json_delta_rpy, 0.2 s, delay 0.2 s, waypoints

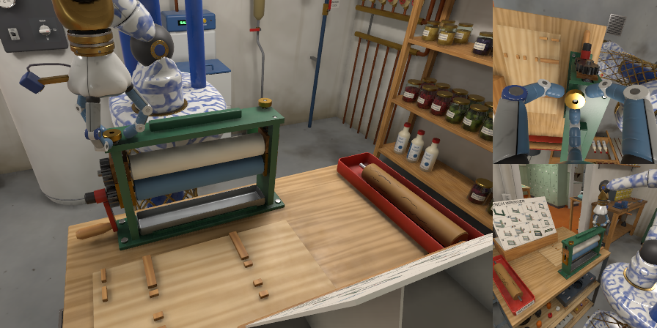R 444 -138 243, -1 -1 -100, -92 39 1, 35, tips 0 -26 132, 22 13 132, -22 13 133. Base. Camera 987 -125 519, -77 34 -54, 39 92 2

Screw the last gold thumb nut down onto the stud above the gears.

{"arm": {"position": {"x": -0.2, "y": 0.4, "z": -0.2}, "rotation": {"roll": 0.1, "pitch": 0.0, "yaw": 5.3}, "grip": 0.24, "thumb": {"thumb_x": 0.0, "thumb_y": 2.5, "thumb_z": 0.0}, "index": {"index_x": -1.9, "index_y": -0.9, "index_z": 0.1}, "middle": {"middle_x": 1.9, "middle_y": -0.9, "middle_z": 0.1}}}
